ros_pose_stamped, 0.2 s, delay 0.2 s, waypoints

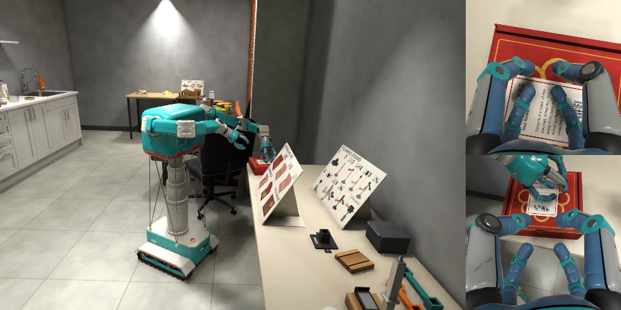R 501 68 182, 61 55 -57, 16 -79 -60, 41, tips 0 -27 123, 26 0 123, 0 27 123, -27 0 123. L 644 154 76, 47 -44 -77, -10 -89 45, 31, tips 0 22 123, 22 0 123, 0 -22 124, -22 0 123. Base. Camera 1246 -1497 700, -44 84 -32, 88 48 3
right_pose: {position: {x: 0.5012, y: 0.0683, z: 0.1816}, orientation: {x: -0.886, y: 0.033, z: -0.330, w: 0.325}}
right_gripper: {position: 0.0406}
right_thumb: {thumb_x: 0.0000, thumb_y: -0.0268, thumb_z: 0.1226}
right_index: {index_x: 0.0263, index_y: 0.0000, index_z: 0.1231}
right_middle: {middle_x: 0.0000, middle_y: 0.0272, middle_z: 0.1231}
right_ring: {ring_x: -0.0267, ring_y: 0.0000, ring_z: 0.1231}
left_pose: {position: {x: 0.6435, y: 0.1537, z: 0.0762}, orientation: {x: 0.940, y: 0.008, z: 0.247, w: 0.237}}
left_gripper: {position: 0.0308}
left_thumb: {thumb_x: 0.0000, thumb_y: 0.0219, thumb_z: 0.1234}
left_index: {index_x: 0.0217, index_y: 0.0000, index_z: 0.1231}
left_middle: {middle_x: 0.0000, middle_y: -0.0224, middle_z: 0.1236}
left_ring: {ring_x: -0.0217, ring_y: 0.0000, ring_z: 0.1232}
base: {forward: 0.0000, left: 0.0000, turn_left: 0.000}

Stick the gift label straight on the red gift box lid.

right_pose: {position: {x: 0.5014, y: 0.0683, z: 0.1815}, orientation: {x: -0.885, y: 0.038, z: -0.333, w: 0.324}}
right_gripper: {position: 0.0408}
right_thumb: {thumb_x: 0.0000, thumb_y: -0.0269, thumb_z: 0.1226}
right_index: {index_x: 0.0258, index_y: 0.0000, index_z: 0.1226}
right_middle: {middle_x: 0.0000, middle_y: 0.0272, middle_z: 0.1232}
right_ring: {ring_x: -0.0266, ring_y: 0.0000, ring_z: 0.1232}
left_pose: {position: {x: 0.6219, y: 0.1364, z: 0.0721}, orientation: {x: 0.941, y: 0.005, z: 0.242, w: 0.237}}
left_gripper: {position: 0.0354}
left_thumb: {thumb_x: 0.0000, thumb_y: 0.0220, thumb_z: 0.1234}
left_index: {index_x: 0.0220, index_y: 0.0000, index_z: 0.1232}
left_middle: {middle_x: 0.0000, middle_y: -0.0259, middle_z: 0.1245}
left_ring: {ring_x: -0.0220, ring_y: 0.0000, ring_z: 0.1230}
base: {forward: -0.0009, left: 0.0000, turn_left: 0.001}
